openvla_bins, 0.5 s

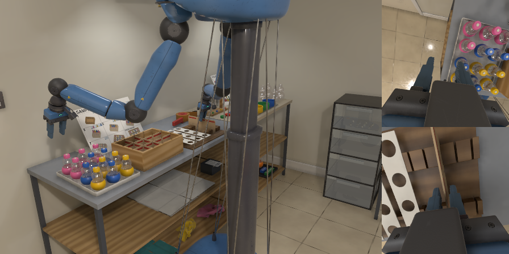R 75 -56 2209, -18 87 46, 62 -27 73, 20. L -587 26 1393, -25 83 50, 61 -27 75, 44. Base. Camera 740, -3 -95 -32

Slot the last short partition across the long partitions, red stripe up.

128 128 128 128 128 128 0 128 128 128 128 128 128 121 128 128 128
